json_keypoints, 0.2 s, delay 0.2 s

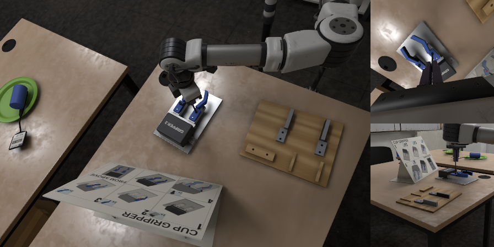R 700 -337 142, 1 0 -100, 74 67 1, 4. Camera 1023 -122 821, -32 -28 -90, -25 94 -21
{"arm": {"points": [699.0, -337.2, 261.6, 690.7, -344.9, 141.5, 708.7, -328.7, 141.7]}}

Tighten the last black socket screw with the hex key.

{"arm": {"points": [697.4, -341.9, 278.6, 690.9, -348.7, 158.5, 705.2, -334.4, 158.7]}}
